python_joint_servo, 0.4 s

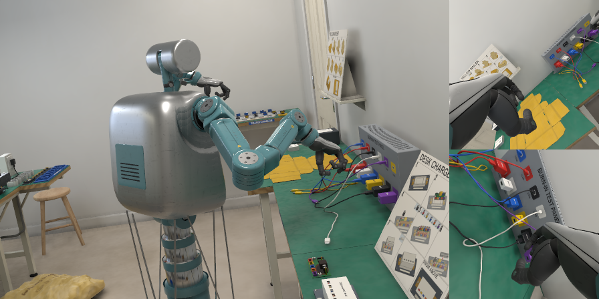R joints -39 49 52 140 36 -88 26, 288 -524 950, -14 -30 -94, 92 -38 -2, 13, tips 17 27 107, 17 67 108, 6 43 74. L joints 71 44 -24 127 78 -91 22, 442 154 1172, 18 -18 -97, -69 68 -26, 13, tips 17 -28 107, 17 -67 108, 6 -44 74. Torso joints 299. Base. Camera -1052 -1556 1424, 64 74 -20, 73 -67 -15
right.servo_j([-0.678, 0.854, 0.909, 2.445, 0.624, -1.528, 0.450])
right.gripper.move(0.013)
right.move_thumb(0.017, 0.027, 0.107)
right.move_index(0.017, 0.067, 0.108)
right.move_middle(0.006, 0.043, 0.074)
left.servo_j([1.238, 0.765, -0.412, 2.218, 1.368, -1.595, 0.378])
left.gripper.move(0.013)
left.move_thumb(0.017, -0.028, 0.107)
left.move_index(0.017, -0.067, 0.108)
left.move_middle(0.006, -0.044, 0.074)
torso.move(0.299)
base.move(0.000, 0.000, 0.000)

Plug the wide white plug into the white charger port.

right.servo_j([-0.841, 0.585, 0.886, 2.440, 0.309, -1.489, 0.532])
right.move_thumb(0.017, 0.026, 0.106)
right.move_middle(0.006, 0.044, 0.074)
left.servo_j([1.241, 0.764, -0.412, 2.218, 1.369, -1.597, 0.379])
